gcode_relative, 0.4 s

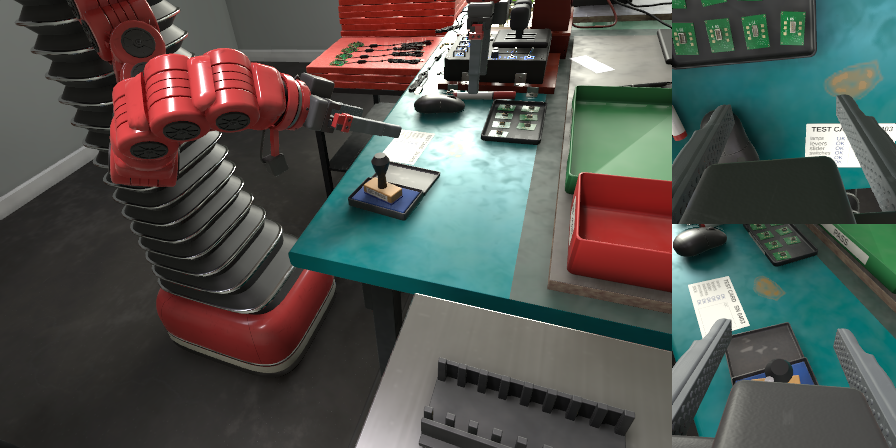R 601 -198 155, 45 74 -50, 85 -52 0, 80. L 707 84 114, 0 0 -100, 0 -100 0, 80. Camera 832 -756 450, -39 68 -62, 91 40 -13

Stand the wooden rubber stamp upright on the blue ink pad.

T1 G91 G1 X-0.2 Y-0.2 Z1.0
